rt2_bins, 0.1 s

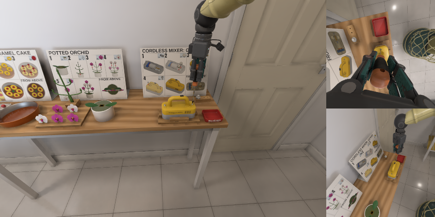R 750 -46 244, 0 1 -100, -96 27 0, 30. Camera 136 13 514, 78 12 -61, 16 -99 0

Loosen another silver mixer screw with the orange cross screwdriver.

0 128 128 125 128 128 135 207
